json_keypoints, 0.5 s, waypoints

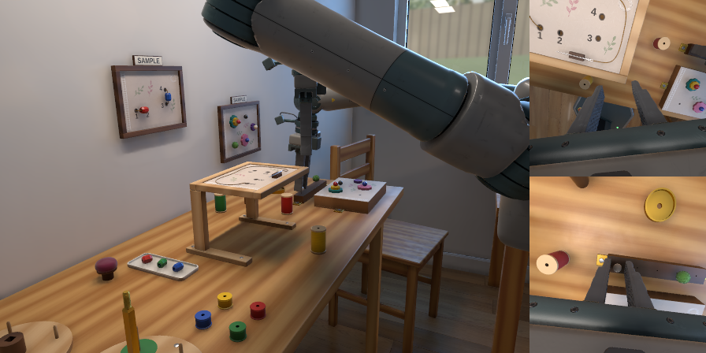R 696 -19 49, 10 3 -99, 29 -96 0, 25. L 524 159 213, 0 0 -100, 63 -77 0, 51. Base. Camera -62 858 380, 70 -67 -25, -70 -72 -3
{"right": {"points": [683.5, -22.7, 168.8, 689.4, 2.5, 49.5, 702.2, -40.8, 49.5]}, "left": {"points": [523.8, 159.1, 333.0, 546.0, 131.5, 213.0, 501.3, 186.2, 213.0]}, "base": [0.0, 0.0, 0.000]}

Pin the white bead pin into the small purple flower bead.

{"right": {"points": [684.1, -22.7, 178.7, 693.5, -9.5, 59.4, 699.2, -28.8, 59.4]}, "left": {"points": [523.7, 159.2, 332.9, 546.0, 131.7, 213.0, 501.3, 186.4, 212.9]}, "base": [-0.2, 0.1, 0.000]}
